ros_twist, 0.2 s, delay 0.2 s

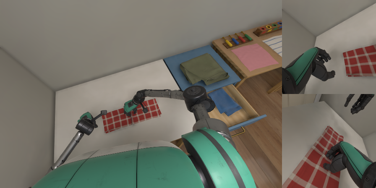R 448 -33 817, 0 2 -100, -1 100 2, 20, tips 15 24 125, 21 59 126, 4 59 126, -13 57 122, -28 63 109. L 409 196 954, 0 0 -100, -93 -38 0, 42, tips 15 -18 124, 21 -76 125, 4 -75 125, -13 -76 121, -28 -78 109. Base. Camera 45 -62 1714, 51 -8 -86, -30 -95 -9

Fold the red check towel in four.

right_twist: {linear: {x: 0.000, y: 0.000, z: 0.000}, angular: {x: 0.00, y: 0.00, z: 0.00}}
right_gripper: {position: 0.009}
right_thumb: {thumb_x: 0.000, thumb_y: 0.000, thumb_z: 0.000}
right_index: {index_x: 0.000, index_y: -0.014, index_z: -0.001}
right_middle: {middle_x: 0.000, middle_y: -0.014, middle_z: -0.002}
right_ring: {ring_x: 0.000, ring_y: -0.013, ring_z: -0.002}
right_little: {little_x: 0.004, little_y: -0.020, little_z: 0.000}
left_twist: {linear: {x: 0.000, y: 0.000, z: 0.000}, angular: {x: 0.00, y: 0.00, z: 0.00}}
left_gripper: {position: 0.042}
left_thumb: {thumb_x: 0.000, thumb_y: 0.000, thumb_z: 0.000}
left_index: {index_x: 0.000, index_y: 0.000, index_z: 0.000}
left_middle: {middle_x: 0.000, middle_y: 0.000, middle_z: 0.000}
left_ring: {ring_x: 0.000, ring_y: 0.000, ring_z: 0.000}
left_little: {little_x: 0.000, little_y: 0.000, little_z: 0.000}
cmd_vel: {linear: {x: 0.000, y: 0.000}, angular: {z: 0.00}}
